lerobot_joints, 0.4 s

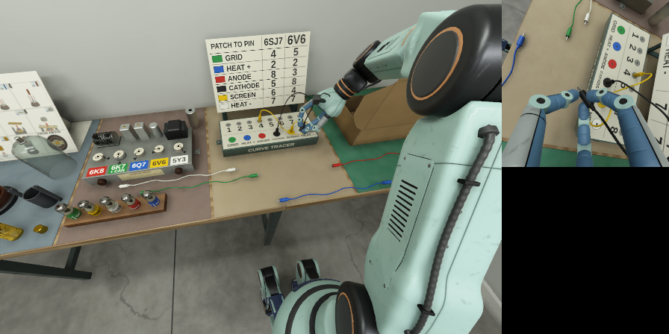R joints 22 24 88 36 72 -29, 494 -71 153, 6 52 -86, 99 -16 -3, 13, tips 0 -19 146, 12 3 144, -11 4 144. Torso joints 205. Base. Head -10 56. Camera 45 198 621, 55 -10 -83, -17 -98 0
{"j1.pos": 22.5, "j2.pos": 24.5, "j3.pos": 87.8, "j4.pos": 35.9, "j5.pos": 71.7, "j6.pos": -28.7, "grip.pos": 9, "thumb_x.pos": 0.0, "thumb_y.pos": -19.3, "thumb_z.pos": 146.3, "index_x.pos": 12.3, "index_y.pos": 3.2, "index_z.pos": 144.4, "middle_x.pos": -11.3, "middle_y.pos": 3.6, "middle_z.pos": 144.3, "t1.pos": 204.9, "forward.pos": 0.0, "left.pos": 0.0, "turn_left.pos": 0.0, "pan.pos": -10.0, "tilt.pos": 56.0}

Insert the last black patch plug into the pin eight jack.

{"j1.pos": 19.8, "j2.pos": 21.4, "j3.pos": 94.0, "j4.pos": 52.0, "j5.pos": 42.1, "j6.pos": -61.6, "grip.pos": 0, "thumb_x.pos": 0.0, "thumb_y.pos": -19.5, "thumb_z.pos": 146.4, "index_x.pos": 1.2, "index_y.pos": 2.3, "index_z.pos": 138.9, "middle_x.pos": -1.2, "middle_y.pos": 2.7, "middle_z.pos": 139.4, "t1.pos": 204.8, "forward.pos": 0.0, "left.pos": -0.1, "turn_left.pos": 0.0, "pan.pos": -9.9, "tilt.pos": 56.0}
